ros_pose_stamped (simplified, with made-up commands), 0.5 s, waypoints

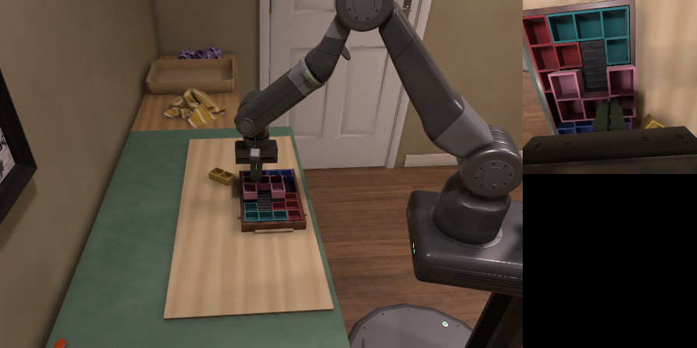R 588 -94 70, 0 0 -100, 97 26 0, 2. Base. Camera 394 816 746, 16 -80 -57, -98 -20 0
pose: {position: {x: 0.5877, y: -0.0936, z: 0.0697}, orientation: {x: 0.610, y: 0.793, z: -0.001, w: 0.003}}
gripper: {position: 0.0018}
base: {forward: 0.0000, left: 0.0000, turn_left: 0.000}

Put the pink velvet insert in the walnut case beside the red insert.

pose: {position: {x: 0.5880, y: -0.0937, z: 0.0578}, orientation: {x: 0.610, y: 0.793, z: -0.001, w: 0.002}}
gripper: {position: 0.0000}
base: {forward: 0.0000, left: 0.0001, turn_left: 0.000}
